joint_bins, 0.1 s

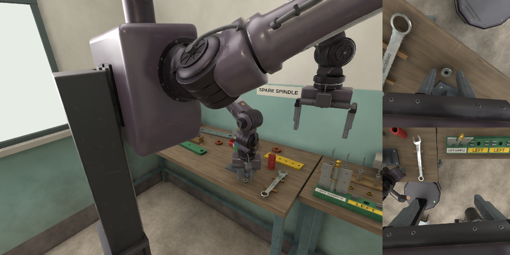R joints 136 53 -132 115 -77 22 -51, 436 -275 317, 0 0 -100, 26 -97 0, 110. L joints 83 -8 -126 79 -60 -8 -141, 413 -35 25, 12 10 -99, -64 77 0, 39. Torso joints 870. Base. Camera -155 -492 561, 52 77 -37, 81 -58 -8

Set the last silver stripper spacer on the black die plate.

128 128 128 128 128 128 128 255 126 128 129 127 128 127 127 92 128 128 128 128
